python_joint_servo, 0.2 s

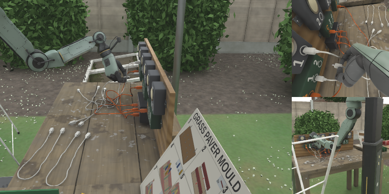R joints 6 28 83 -28 -94 138, 725 -181 123, 68 -11 -73, -58 -68 -44, 2, tips 23 40 129, 24 69 131, 8 55 75, -14 52 67. Torso joints 659. Base. Camera -85 -1376 613, 58 72 -38, 79 -62 3
arm.servo_j([0.106, 0.482, 1.444, -0.492, -1.635, 2.402])
arm.gripper.move(0.002)
arm.move_thumb(0.023, 0.040, 0.129)
arm.move_index(0.024, 0.069, 0.131)
arm.move_middle(0.008, 0.055, 0.075)
arm.move_ring(-0.014, 0.052, 0.067)
torso.move(0.659)
base.move(0.000, 0.000, 0.000)

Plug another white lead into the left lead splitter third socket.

arm.servo_j([0.118, 0.542, 1.344, -0.497, -1.610, 2.455])
arm.gripper.move(0.000)
arm.move_thumb(0.026, 0.066, 0.114)
arm.move_index(0.030, 0.043, 0.114)
arm.move_ring(-0.014, 0.052, 0.066)
